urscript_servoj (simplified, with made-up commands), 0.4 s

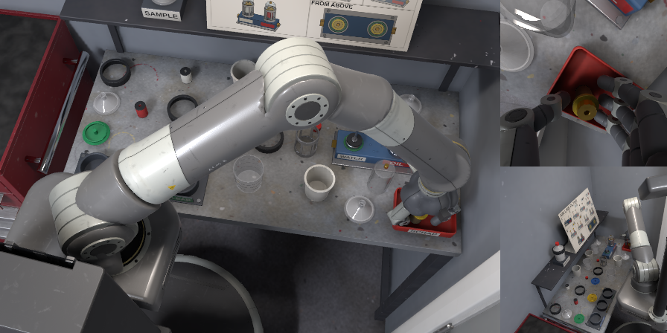R joints 55 54 -13 87 10 41 -34, 348 -579 40, 6 -9 -99, 58 -81 11, 42, tips 0 -32 176, 30 28 177, 0 33 178, -30 28 178. Torso joints 856. Base. Camera -183 -330 1199, 43 12 -90, 24 -97 -1
servoj([0.9541, 0.9470, -0.2346, 1.5109, 0.1696, 0.7189, -0.5986])
rq_move(185)
set_thumb([0.000, -0.032, 0.176])
set_index([0.030, 0.028, 0.177])
set_middle([0.000, 0.033, 0.178])
set_ring([-0.030, 0.028, 0.178])
set_torso([0.856])
set_base([0.000, 0.000, 0.0000])

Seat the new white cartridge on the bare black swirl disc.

servoj([0.9690, 0.9030, -0.2183, 1.5222, 0.1309, 0.7524, -0.6706])
rq_move(180)
set_thumb([0.000, -0.034, 0.176])
set_index([0.030, 0.032, 0.178])
set_ring([-0.030, 0.032, 0.178])
set_base([0.000, 0.000, -0.0003])
